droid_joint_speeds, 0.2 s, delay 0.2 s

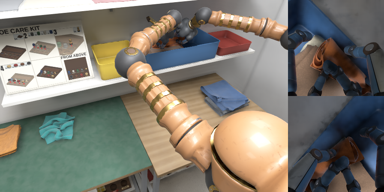R joints 27 100 -88 75 63 -61 -124, 1010 -104 449, 74 5 -67, -67 0 -74, 11, tips 0 -13 180, 90 0 179, -2 18 182, 22 0 137. L joints 20 101 -89 72 61 -63 -121, 1009 39 451, 74 -5 -67, 67 0 74, 48, tips 0 42 179, 90 0 179, 0 -26 179, 22 0 137. Torso joints 345. Base. Camera -31 498 920, 73 -26 -64, -33 -94 1

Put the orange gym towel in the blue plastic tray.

[0.00, 0.00, 0.00, 0.00, 0.00, 0.00, 0.00, 0.88, 0.000, -0.081, 0.018, 0.000, 0.000, 0.000, -0.001, 0.098, 0.037, 0.000, 0.000, 0.000, 0.00, 0.00, 0.00, 0.00, 0.00, 0.00, 0.00, 0.75, 0.000, 0.000, 0.000, 0.000, 0.000, 0.000, 0.000, 0.000, 0.000, 0.000, 0.000, 0.000, 0.000, 0.000, 0.000, 0.00]
